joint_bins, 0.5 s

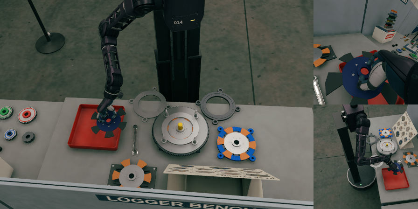R joints -34 36 7 105 -7 -47 107, 312 -416 965, 42 14 -90, 31 -95 0, 22, tips 15 17 92, 13 65 93, 5 38 53, -8 36 47, -18 35 43. Torso joints 930. Base. Camera 1127 -199 2170, -58 2 -81, 13 99 -7

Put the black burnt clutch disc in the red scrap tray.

133 132 133 65 133 186 129 23 128 128 128 128 128 128 128 128 128 128 128 128 128 128 128 128 128 128 128
